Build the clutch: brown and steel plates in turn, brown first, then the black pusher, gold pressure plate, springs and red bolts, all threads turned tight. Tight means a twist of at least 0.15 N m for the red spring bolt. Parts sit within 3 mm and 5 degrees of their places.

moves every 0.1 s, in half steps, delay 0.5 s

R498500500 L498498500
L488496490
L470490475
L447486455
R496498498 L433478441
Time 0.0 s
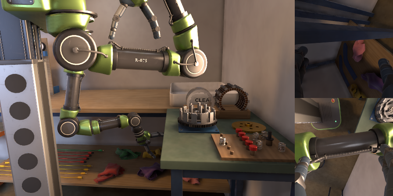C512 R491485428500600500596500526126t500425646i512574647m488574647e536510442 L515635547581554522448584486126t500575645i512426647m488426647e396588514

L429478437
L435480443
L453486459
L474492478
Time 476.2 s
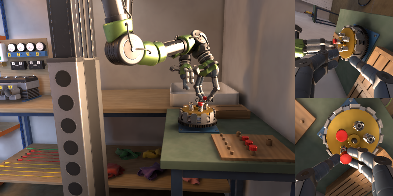C512 R560547470496600504432495573011t500486645i512515646m488515646e481497429 L549539508498548412486587548020t500519646i512482646m488482647e470498526

R498504498
hold
hold
R498498498
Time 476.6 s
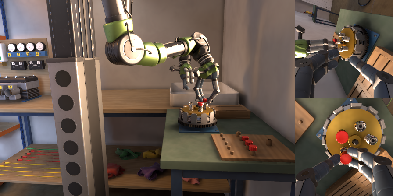C512 R561549470496600504432494573011t500486645i512515646m488515646e481497430 L549539508498548412486587548020t500519646i512482646m488482647e470498526

hold
hold
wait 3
R484498520495500495500t500506498i500494498m500494498
R472494536493500491500t500501500i500499500m500499500
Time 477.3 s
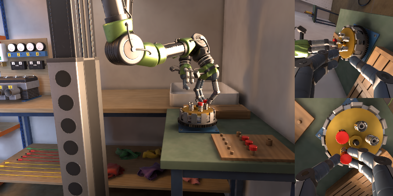C512 R561550470496600504432495573011t500487645i512515646m488516646e481497430 L550539508498548412486587548020t500519646i512482646m488482647e470498526

R464494519t500500499i500502500m500502500
R466498488t500504498i500506501m500506501
R487502461t500509497m500504500
R516500454m500502500
R545498472t500503499
R554500499t500499500
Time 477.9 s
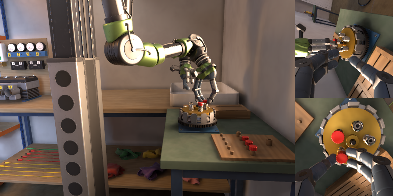C512 R559550472500600500432499573019t500477648i512512646m488513646e481497430 L550539508498548412486587548020t500519646i512482646m488482647e470498526

R540500531m500493499
R514500549m500487498
R485498552m500486497
R458500534i500492498m500494499
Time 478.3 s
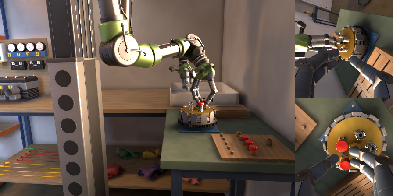C512 R558550467500600500432500573020t500483645i512518647m488521647e477498427 L549538508498548412486587548020t500519646i512482646m488482647e470498525

R447500499i500496499m500500499
R455498467i500499500m500502501
R479502444t500507498
R509502442t500511497
